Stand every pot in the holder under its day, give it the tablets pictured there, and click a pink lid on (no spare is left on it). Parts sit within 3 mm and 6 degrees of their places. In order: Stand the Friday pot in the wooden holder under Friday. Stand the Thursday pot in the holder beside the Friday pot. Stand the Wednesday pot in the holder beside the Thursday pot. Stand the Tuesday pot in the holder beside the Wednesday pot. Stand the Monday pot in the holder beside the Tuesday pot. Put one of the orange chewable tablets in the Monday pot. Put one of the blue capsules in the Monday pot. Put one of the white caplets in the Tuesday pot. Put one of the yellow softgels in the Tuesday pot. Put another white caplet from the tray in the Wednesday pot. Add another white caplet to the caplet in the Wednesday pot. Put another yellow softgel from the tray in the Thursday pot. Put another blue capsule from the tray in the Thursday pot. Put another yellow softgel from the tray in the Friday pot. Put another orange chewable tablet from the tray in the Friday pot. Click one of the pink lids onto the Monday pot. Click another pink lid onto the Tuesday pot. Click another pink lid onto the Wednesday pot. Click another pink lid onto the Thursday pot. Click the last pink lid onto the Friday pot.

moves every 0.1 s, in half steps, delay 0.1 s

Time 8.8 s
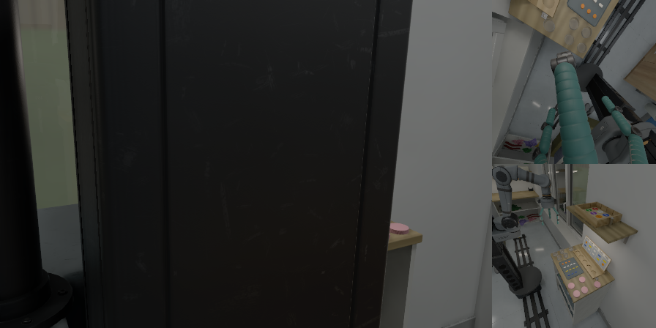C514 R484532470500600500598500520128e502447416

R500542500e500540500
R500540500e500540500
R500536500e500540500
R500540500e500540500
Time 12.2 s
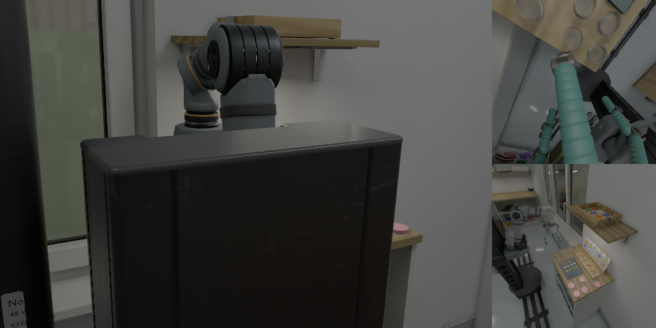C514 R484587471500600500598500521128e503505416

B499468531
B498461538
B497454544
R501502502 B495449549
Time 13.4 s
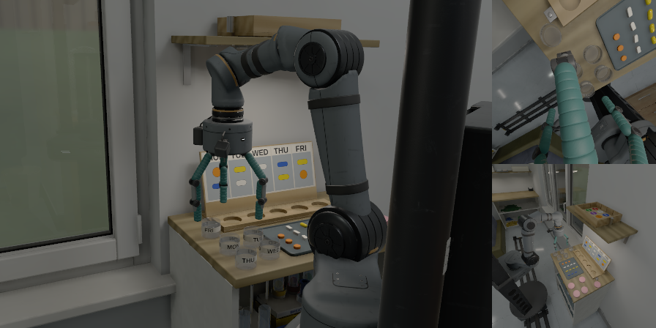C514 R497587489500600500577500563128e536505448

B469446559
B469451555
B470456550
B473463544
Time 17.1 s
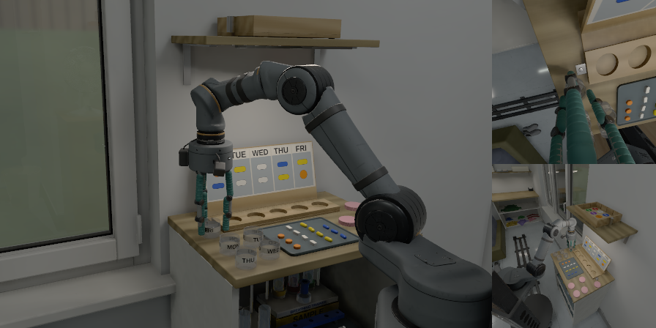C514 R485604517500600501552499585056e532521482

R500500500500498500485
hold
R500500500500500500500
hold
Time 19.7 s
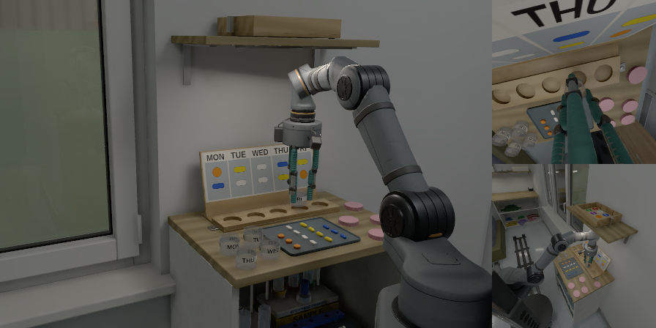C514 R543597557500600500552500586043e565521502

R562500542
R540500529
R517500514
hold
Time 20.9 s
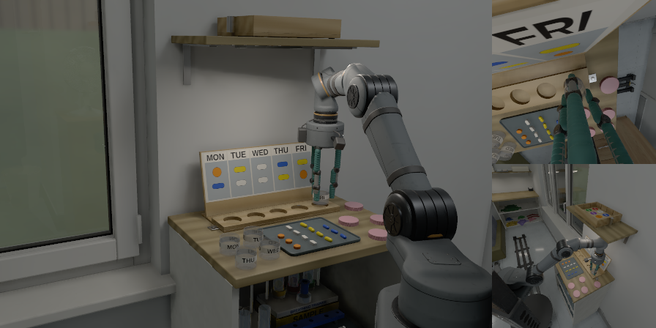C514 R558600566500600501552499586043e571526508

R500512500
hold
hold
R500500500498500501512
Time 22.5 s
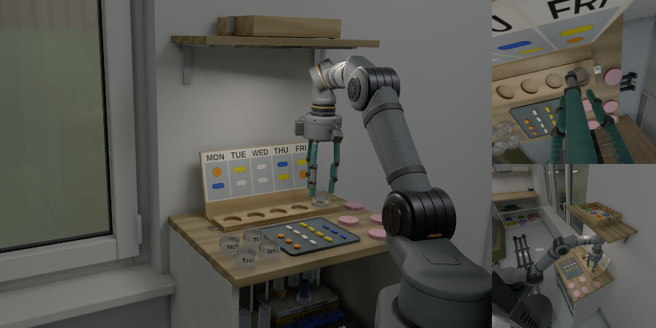C514 R554594559500600501552500586056e570522504

R446500404
R442500402
R443502404
R445502402
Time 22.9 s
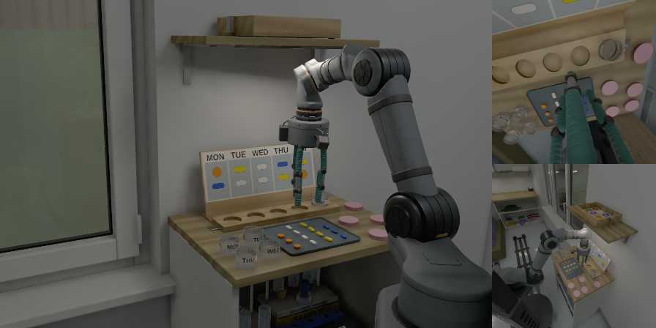C514 R542594538500600501552499585056e569512488

R444502401
R442504402
R443504404
R445502405
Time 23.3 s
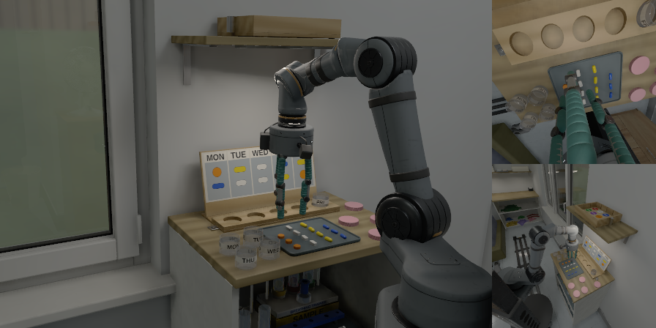C514 R529594517500600501552499585056e567507474

R443502404e491492465
R443504404
R446504404
R445502405
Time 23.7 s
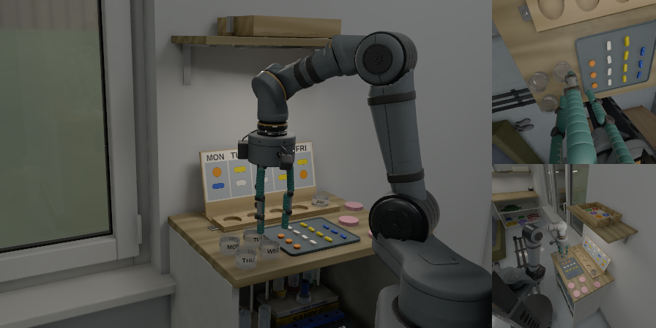C514 R517595496500600501552499585056e565505465

R448502412
R461502433
R474502454
R488502476
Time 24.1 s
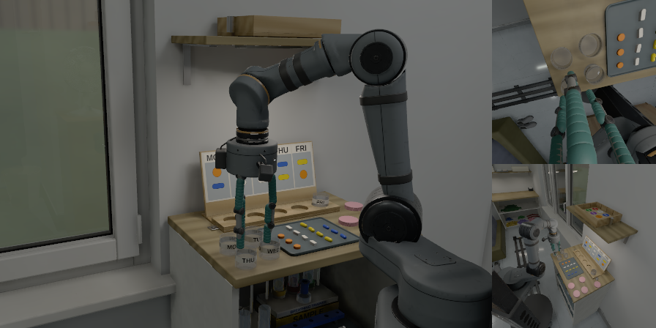C514 R507595479500600501552499585056e560504459

R496500493
hold
hold
hold
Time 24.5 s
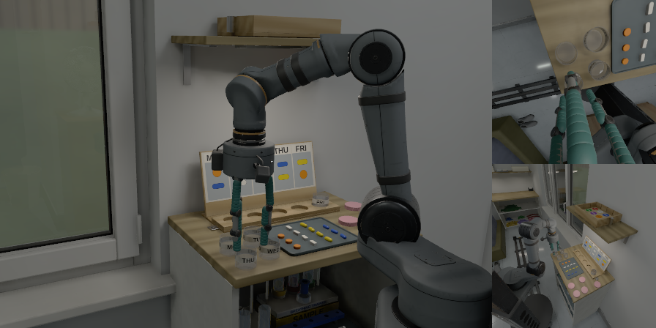C514 R506596477500600501552500586056e559504459

R500518503
R500534503
R500538503
R500534500
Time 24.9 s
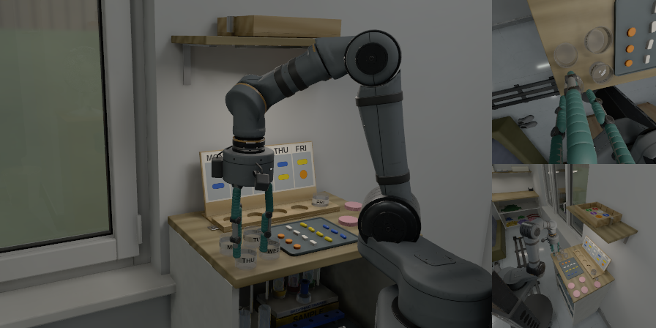C514 R506600477500600500552500585056e558504459

R500520500
hold
hold
R500500500498500501486
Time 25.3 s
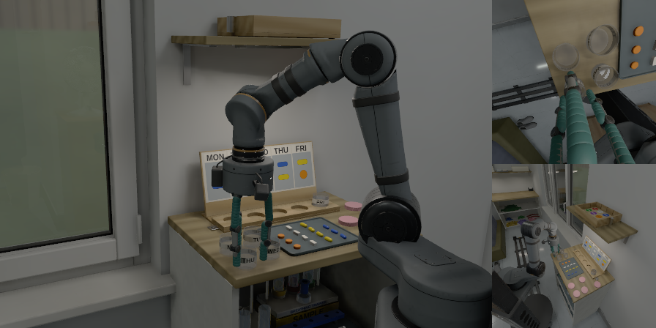C514 R506604477500600500552500585056e556505460

hold
R500500500500500500500
hold
hold
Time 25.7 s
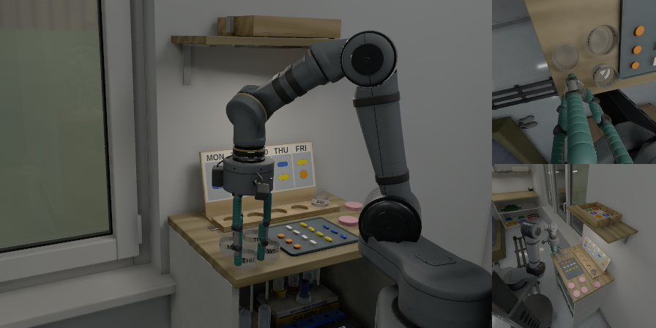C514 R506604477499600500552500585044e556505460

hold
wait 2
R500482500
R500462500
R501448502
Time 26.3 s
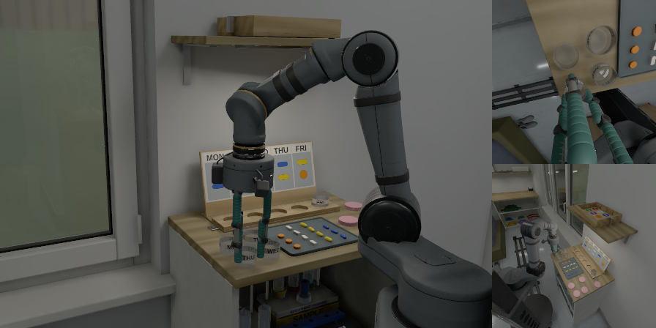C514 R506601477499600500552500586044e557504460

R504444507
R512460524
R521480546
R530494569
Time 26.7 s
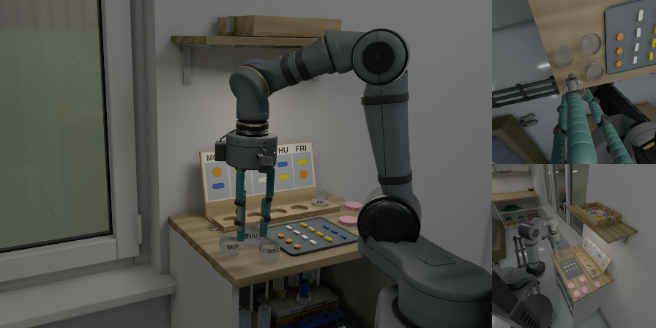C514 R508591481499600500552500586044e561504459

R539500585
R543502593
R544500597
R544500594502500499500
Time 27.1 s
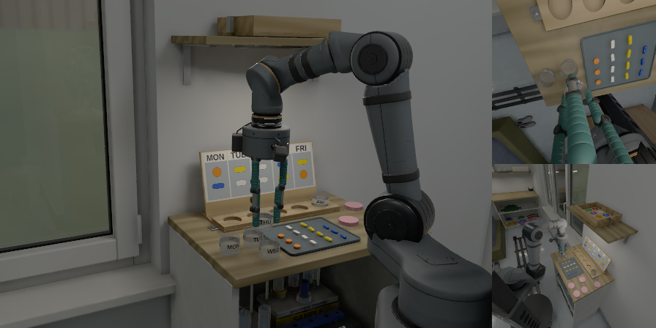C514 R516591500499600499552501585044e562505465

R544502594
R542504595
R542504595
R541508594
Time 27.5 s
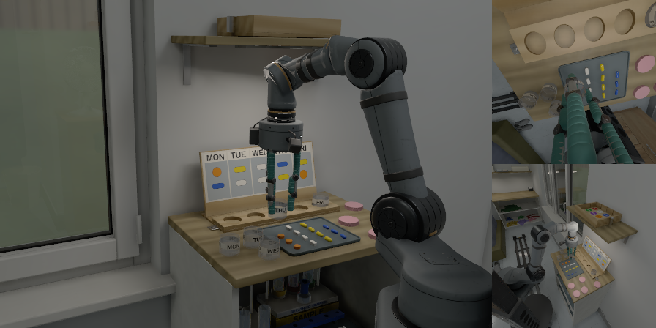C514 R526591520500600499552501586044e563507475

R543514593e508526559
R541516591e508530562
R541516591e505534561
R540514590
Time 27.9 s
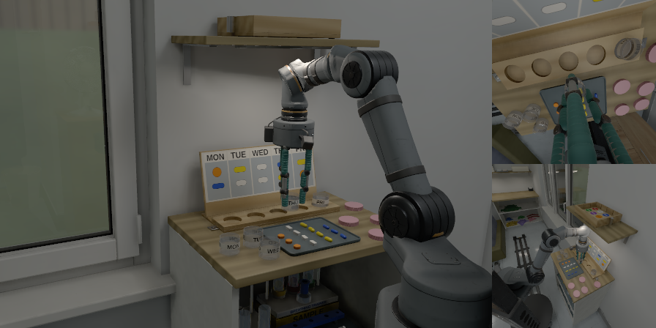C514 R535594541500600499552501586044e564513489

R536514582
R528510563
R517506541
R507502520
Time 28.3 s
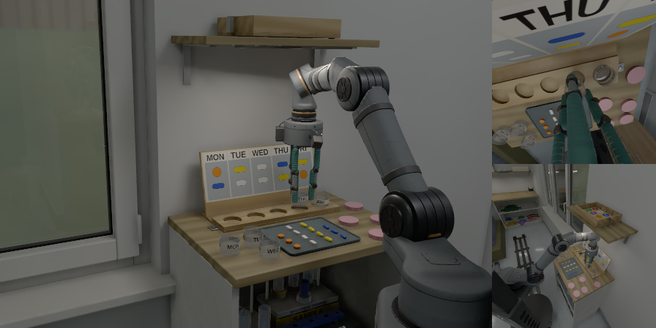C514 R542597556500600499552501585044e564521501

hold
hold
hold
hold
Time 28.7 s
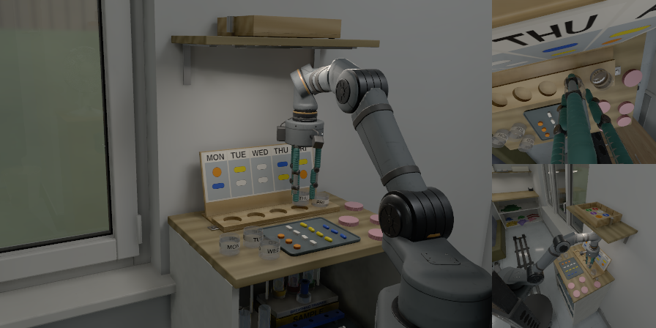C514 R543597558500600500552500586044e564523503

R499512498
R499524498
R498526501
R498520501
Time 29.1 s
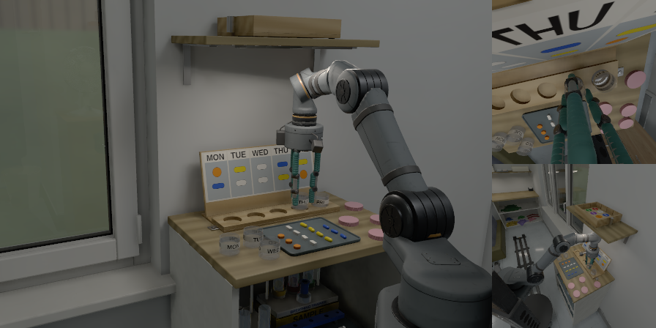C514 R543600558500600500552500586044e564523503

R500512500
hold
hold
R500502500500500500512
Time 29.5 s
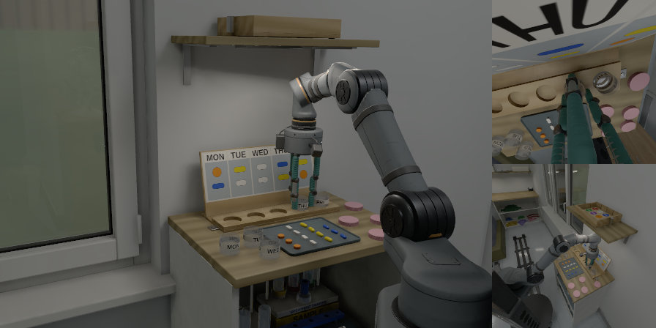C514 R543602558500600500552500586044e564523503

hold
hold
hold
hold
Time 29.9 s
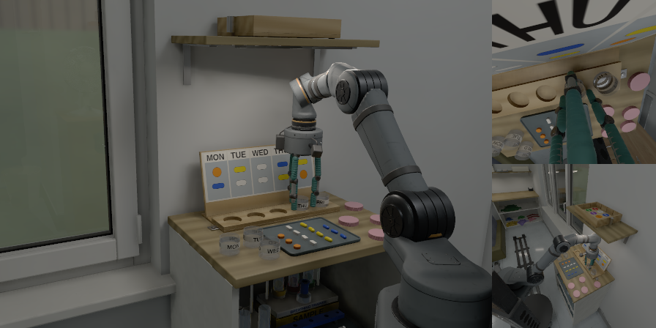C514 R543603558500600500552500586056e564523503

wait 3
R500480500500502500500
R499462498500504500500
R496458493500506500500
R491464484500508500500
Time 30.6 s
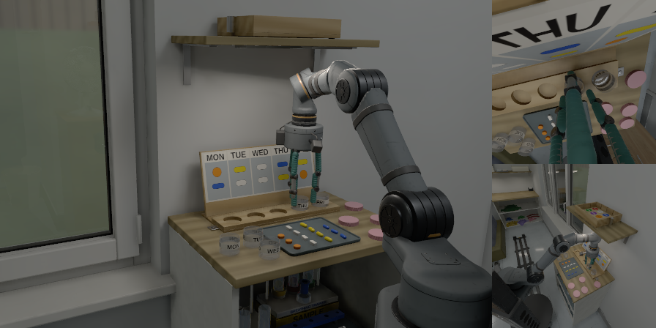C514 R543600558500600500553500585056e564522503

R477478461500510500500
R464492436500510500500
R451498415500510500500
R447500408499510498500
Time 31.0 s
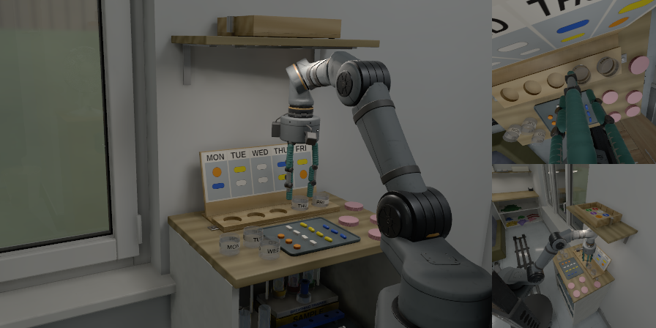C514 R538593550500600501559500581056e563517496

R448500405499510498500e493474443
R448500402498510501500
R458500402498510501500
R465502398497510500500
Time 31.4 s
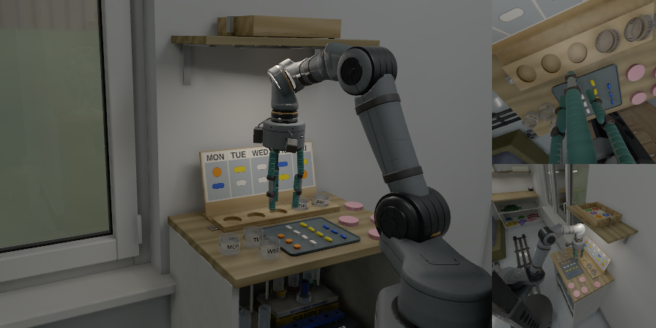C514 R526594529500600501565499576056e561510482

R475506395497510500500
R485506394498508501500
R489504396498506501500
R489504404497506500500
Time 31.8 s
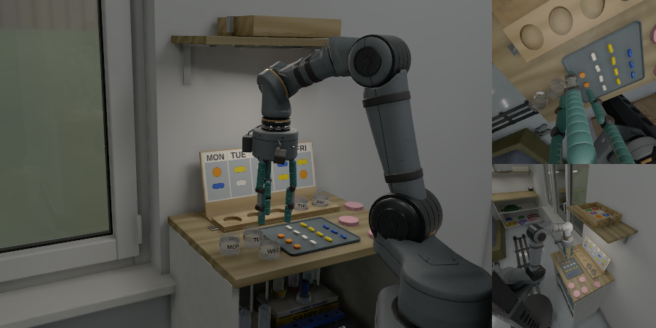C514 R520595506499600501570500571056e564505468

R491504426
R495504451
R499502477
R499500493
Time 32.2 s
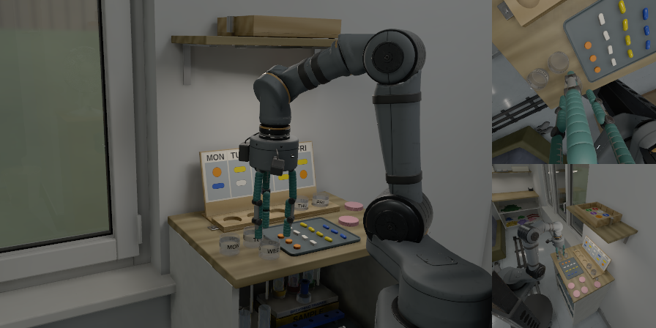C514 R519595490499600501572500569056e567504460

hold
R498500501
hold
hold
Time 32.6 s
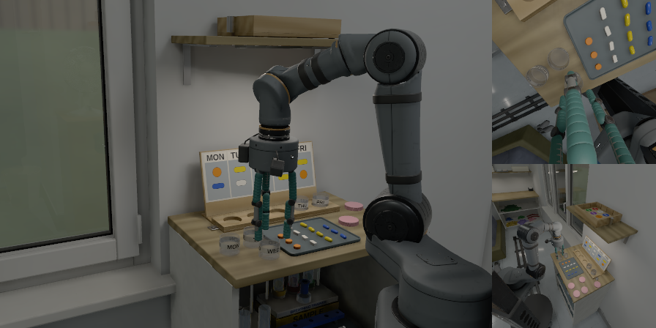C514 R518595489500600500572500569056e567504460

R500518500
R500534500
R500540500
R500534500
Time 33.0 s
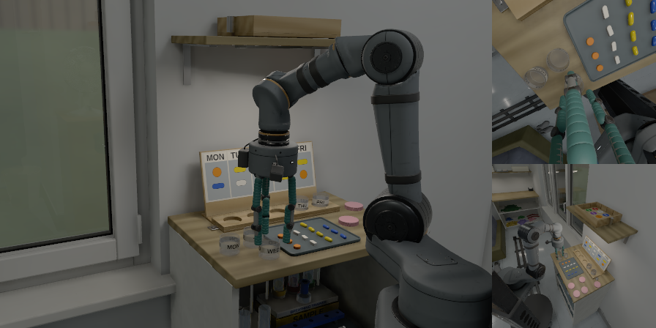C514 R518599489500600500572500569056e566504461

R500520500
R500506500
hold
R501500502500500500486
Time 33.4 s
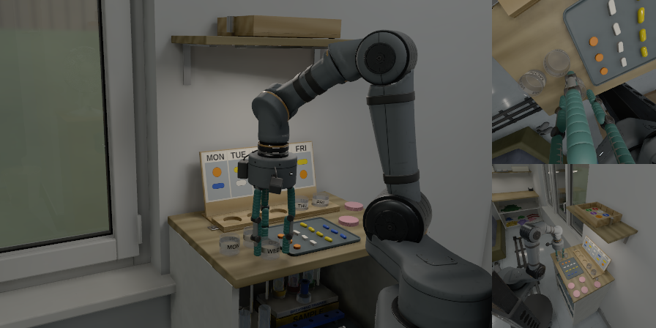C514 R518604489500600500572500569056e564504462

hold
R500500500
hold
hold
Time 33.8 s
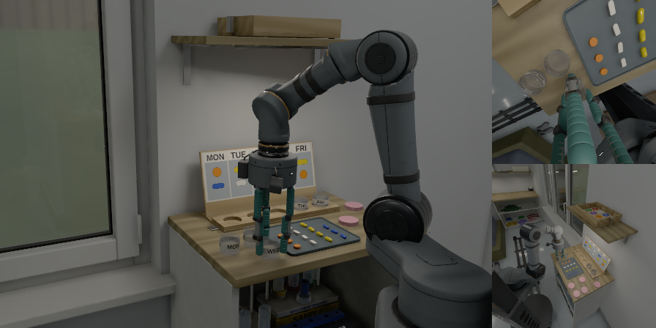C514 R519604489500600500572500569044e564504462

hold
R503484503
R506470510
R519470528
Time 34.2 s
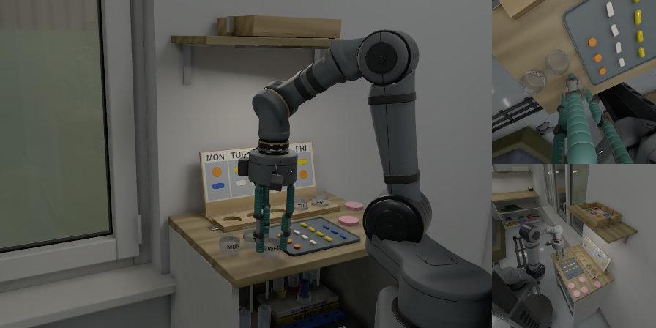C514 R519602489500600500572500569044e565504462

R533476548
R541478563
R539480572
R525490581
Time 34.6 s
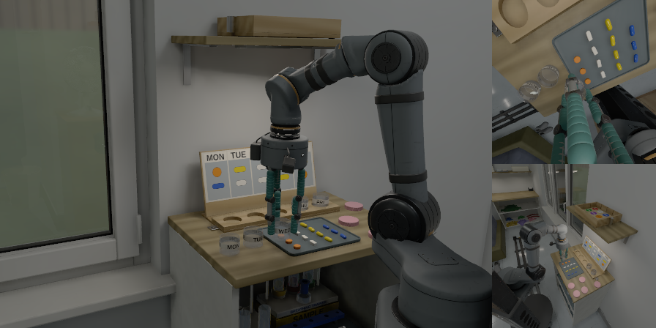C514 R526596501499600500572501569044e569504464

R509500590
R500506595
R498506599
R498504602
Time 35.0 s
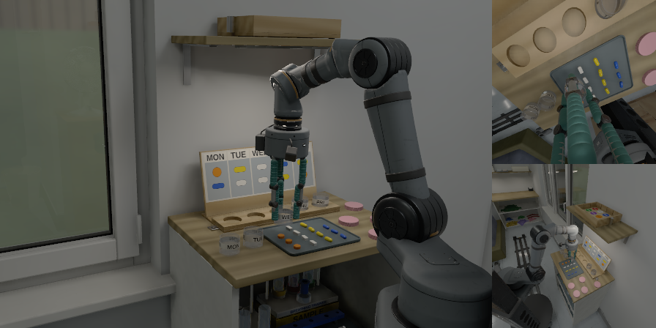C514 R528596520500600499572501569044e565507475

R498504602
R497506595
R498504586
R498502565
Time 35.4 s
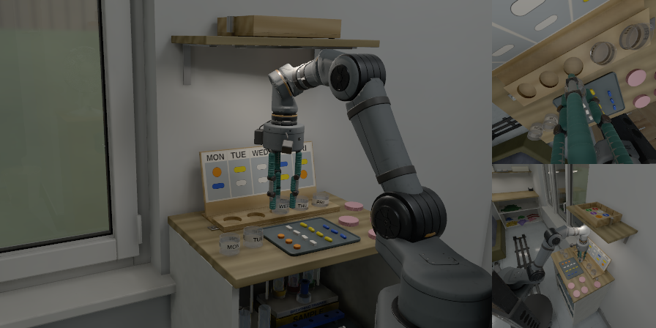C514 R528597542500600499572501569044e558515490

R498502544
R497500521
hold
R498500501503500500500
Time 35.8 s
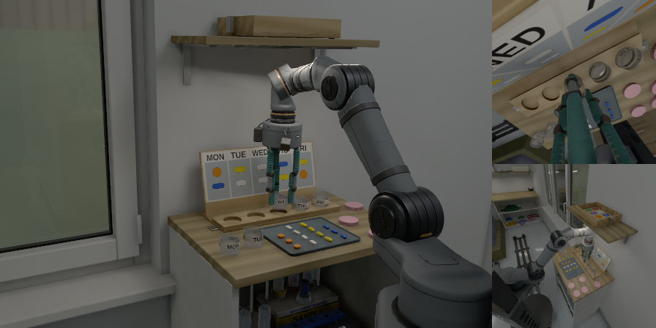C514 R528597550500600499572501569044e555521498

hold
hold
hold
R499512498
R499524498
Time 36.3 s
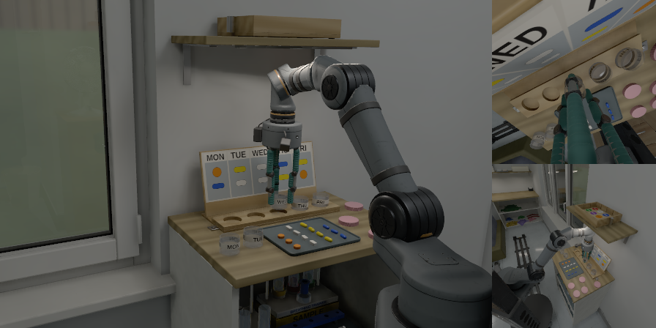C514 R528597550500600500572500569044e555520498

R499526498e505506506
R499522498
R502512499
hold
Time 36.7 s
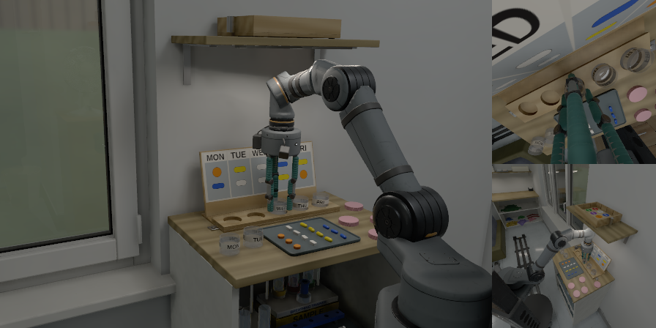C514 R528602550500600500572500569044e556521498

R500500500500500500497
hold
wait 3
R500500500500500500512
hold
